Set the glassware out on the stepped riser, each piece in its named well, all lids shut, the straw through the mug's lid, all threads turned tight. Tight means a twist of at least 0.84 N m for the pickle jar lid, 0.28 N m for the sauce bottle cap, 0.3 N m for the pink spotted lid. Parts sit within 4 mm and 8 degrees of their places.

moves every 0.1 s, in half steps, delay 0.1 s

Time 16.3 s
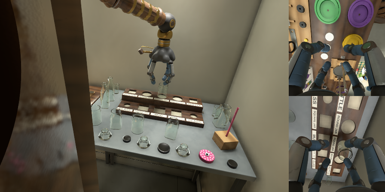C528 R527579449500600501571499571066t500458679i542500679m500543679r458501679e455475380 L379581428500600500565500424059t500539679i540500679m500461679r461500679e314500346

R420520419e426502432
R421524417e432504430
R419526417e437506426
R420528419e441502425
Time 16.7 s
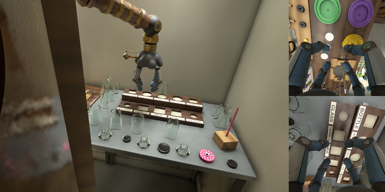C528 R510583432500600501571499571065t500458679i542500679m500542679r458501679e439475365 L379581428500600500566500424059t500539679i540500679m500461679r461500679e314501347

R419528417e444498422
R419526417e448496420
R423524420e454496420
R426524426e460494425
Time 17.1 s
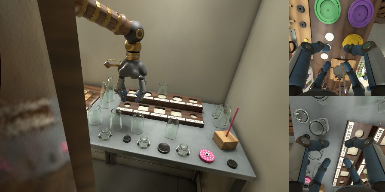C528 R492589415500600501571499570065t500458679i542500679m500542679r458501679e425474347 L379581428500600500565500424059t500539679i540500679m500461679r461500679e314501347

R442520439
R460514456
R482504479
R496500493498500501500
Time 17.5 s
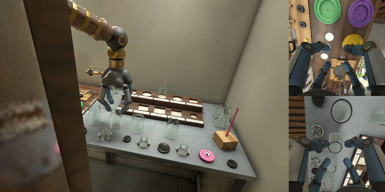C528 R479593402500600501571499570065t500458679i542500679m500542679r458501679e418473332 L379581428500600500565500424059t500539679i540500679m500461679r461500679e314501347

hold
hold
R503512497t500502500i497500500m500496500r503499500
R505526496t500505500i495500500m500494500r505499500
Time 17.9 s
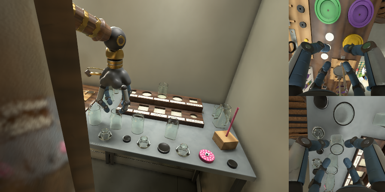C528 R478594401500600500571500570065t500458679i542500679m500542679r458501679e418473332 L379581428500600500565500424059t500539679i540500679m500461679r461500679e314501347

R506530498i495500500m500494500
R504526499t500505500i495500500m500494500r505500500
R502518499t500505500i495500500m500494500r505500500
R503512497t500505500i495500500m500494500r505500500
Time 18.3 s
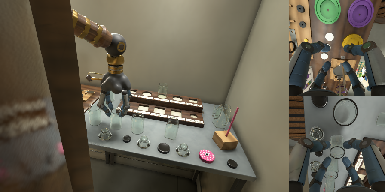C528 R478599401500600500571500570054t500463679i537500679m500536679r463500679e420477332 L379581428500600500566500424059t500539679i540500679m500461679r461500679e314501347

Rt500505500i495500500m500494500r505500500
R501500497t500505500i495500500m500494499r505500500
Rt500505500i499500500m500499499r505500500
Rt500499500r505500500
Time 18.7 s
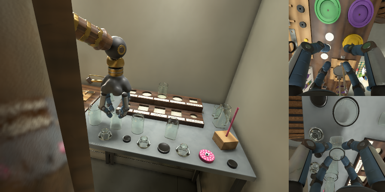C528 R479601401500600500571500570042t500469679i532500679m500530680r469500679e420478332 L379581428500600500565500424059t500539679i540500679m500461679r461500679e314501347

Rt500503499i495500498m500494498r503500499
R502498499t500507497i487499495m500486495r509500496
R504484499t500512495i482499492m500482492r514500492
R507468502500502500500t500511495i484500493m500484493r514500493
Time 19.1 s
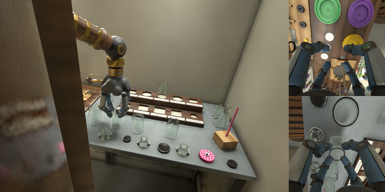C528 R479601401500600500571500570040t500470679i531500679m500529679r471500679e420478332 L379581428500600500565500424059t500539679i540500679m500461679r461500679e314501347

R520460521500504500500
R537460542500508500500i483501492m500483492e515480552
R558472565500512500500t500512494i482501491m500482491r515500492e533488580
R574484581500516500500i481501491m500481491r516500492
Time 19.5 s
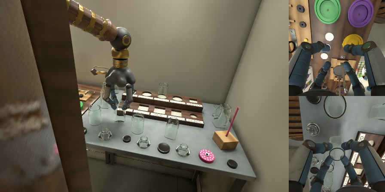C528 R484593407500600500574500567039t500470679i531500679m500529679r471500679e421475338 L379581428500600500566500424059t500539679i540500679m500461679r461500679e314501347

R582490586500518500500
R581490589503518501500
R575492585503516501500r516499492
R567494574502514499500e566504577
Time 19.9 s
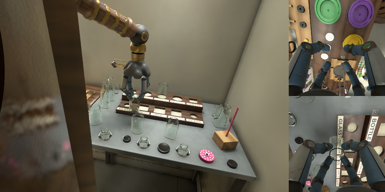C528 R501591427500600500582500557039t500471679i530500679m500529679r471500678e433476358 L379581428500600500565500424059t500539679i540500679m500461679r461500679e314501347

R549504553502510499500
R530512532502506499500
R512510511
R503502501
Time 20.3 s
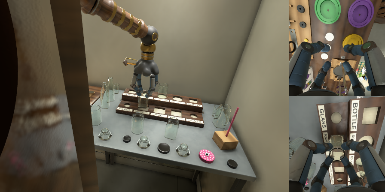C528 R510593438500600499586500551039t500471679i530500679m500529679r472500678e444477370 L379581428500600500566500424059t500539679i540500679m500461679r461500679e314501347

hold
hold
R503510497
R503520497
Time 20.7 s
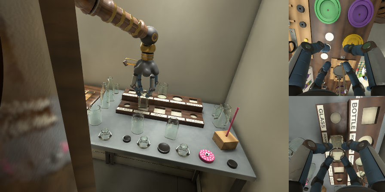C528 R510593438500600500586500551039t500471679i530500679m500529679r472500678e445478370 L379581428500600500565500424059t500539679i540500679m500461679r461500679e314501347

R503522497
R501518497
R501510497
R501502497i481502491
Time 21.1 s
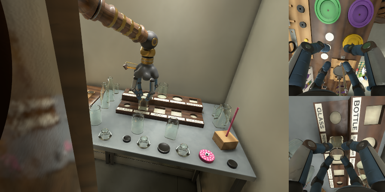C528 R510598438500600500586500551039t500470679i530500679m500529679r471500678e446481370 L379581428500600500565500424059t500539679i540500679m500461679r461500679e314501347

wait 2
Rt500509496i486502494m500485494r513499494
R501500497t500503499i495501498m500495498r504500498
R501498497t500499500i501500500m500501500r499500500
Rt500499500m500501500r499500500
